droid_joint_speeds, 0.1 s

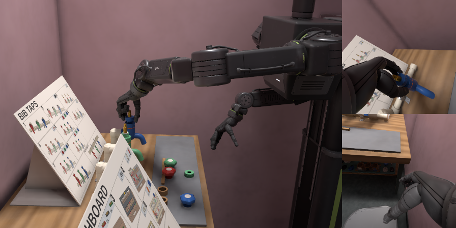R joints -54 2 10 136 24 -55 30, 207 -198 -25, -3 54 -84, 84 -44 -31, 81, tips 13 -10 103, 18 89 104, 3 90 105, -11 90 102, -24 88 86. L joints 85 8 -102 74 66 -47 41, 584 -87 139, -2 1 -100, -80 61 2, 34, tips 13 -15 105, 20 -63 106, 5 -62 106, -8 -33 51, -18 -33 47. Torso joints 757. Camera 573 1100 570, -10 -94 -33, -99 10 3

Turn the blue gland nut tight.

[0.00, 0.00, 0.00, 0.00, 0.00, 0.00, 0.00, 0.00, 0.000, 0.000, 0.000, 0.000, 0.000, 0.000, 0.000, 0.000, 0.000, 0.000, 0.000, 0.000, 0.000, 0.000, 0.000, -0.11, -0.55, 0.11, -0.42, -0.34, -1.44, 1.91, 0.68, 0.000, -0.040, 0.000, 0.000, 0.041, 0.000, 0.000, 0.038, 0.000, 0.000, 0.000, 0.000, 0.000, 0.000, 0.000, 0.000]
